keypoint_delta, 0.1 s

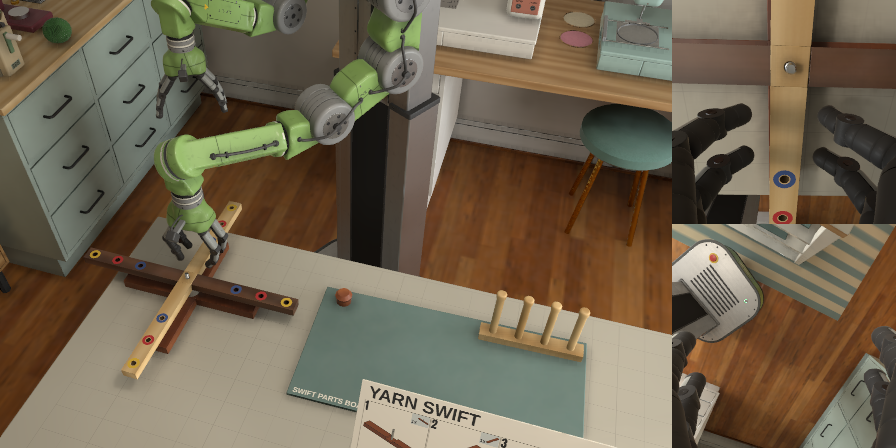R -345 926 1311, -1 100 -6, -99 -2 -17, 126, tips 18 -74 147, 18 74 147, -18 74 147, -18 -74 147. L -301 1057 969, -2 100 -2, -95 -1 30, 48, tips 19 32 146, 18 -32 146, -18 -32 146, -18 32 146. Base. Camera 1991, -1 71 71, 100 1 0

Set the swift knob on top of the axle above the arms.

R501500500 L533489504476493479486501485t500500500i500499500m500499500r500501500
